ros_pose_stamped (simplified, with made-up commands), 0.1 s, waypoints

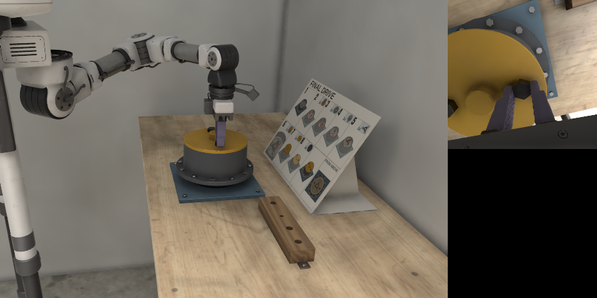R 636 -188 153, 0 0 -100, -37 -93 0, 23. Base. Camera 66 -1140 574, 48 79 -37, 86 -51 4
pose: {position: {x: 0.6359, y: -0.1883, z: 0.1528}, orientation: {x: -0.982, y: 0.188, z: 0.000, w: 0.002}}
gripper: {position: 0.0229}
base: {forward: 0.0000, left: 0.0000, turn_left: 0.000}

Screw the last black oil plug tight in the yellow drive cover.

pose: {position: {x: 0.6365, y: -0.1890, z: 0.1531}, orientation: {x: -0.855, y: 0.519, z: -0.001, w: 0.002}}
gripper: {position: 0.0129}
base: {forward: -0.0003, left: -0.0002, turn_left: 0.000}
